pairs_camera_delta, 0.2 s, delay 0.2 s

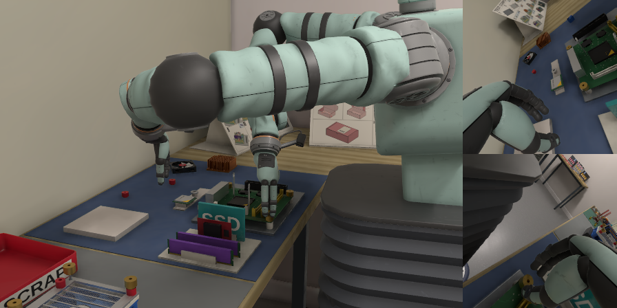R 79 113 1048, 1 96 27, -12 27 -95, 22, tips 13 22 104, 20 57 105, 5 57 105. L -140 44 1012, 1 96 27, 6 27 -96, 28, tips 13 -19 105, 20 -60 106, 6 -59 105. Base. Camera 449, 0 -96 -27

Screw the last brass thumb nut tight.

R: position x=+1 y=+12 z=+3 grip=+1 thumb thumb_x=+0 thumb_y=+0 thumb_z=+0 index index_x=+0 index_y=+0 index_z=+0 middle middle_x=+0 middle_y=+0 middle_z=+0 | L: position x=+0 y=+0 z=+0 grip=+1 thumb thumb_x=+0 thumb_y=+1 thumb_z=+0 index index_x=+0 index_y=+0 index_z=+0 middle middle_x=+0 middle_y=+0 middle_z=+0 | base forward=+0 left=+0 turn_left=+0.0
